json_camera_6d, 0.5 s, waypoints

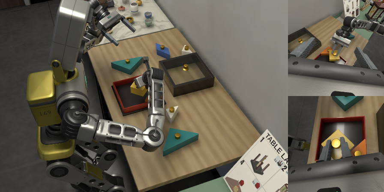R -22 -70 1572, -35 9 93, 84 -40 35, 24. L -88 -273 1466, 73 69 -5, -61 60 -51, 110. Base. Camera 1192, -4 -71 -70
{"right": {"position": [-0.022, -0.070, 1.572], "rotation": [-0.406, -0.911, -0.066, 0.845, -0.402, 0.353], "gripper": 0.024}, "left": {"position": [-0.088, -0.273, 1.466], "rotation": [0.319, -0.405, -0.857, -0.610, 0.604, -0.512], "gripper": 0.110}, "base": [0.000, 0.000, 0.000]}

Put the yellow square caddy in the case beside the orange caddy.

{"right": {"position": [-0.019, -0.041, 1.600], "rotation": [-0.405, -0.912, -0.065, 0.845, -0.401, 0.353], "gripper": 0.010}, "left": {"position": [-0.088, -0.273, 1.466], "rotation": [0.319, -0.405, -0.857, -0.611, 0.604, -0.512], "gripper": 0.110}, "base": [0.000, 0.000, -0.001]}
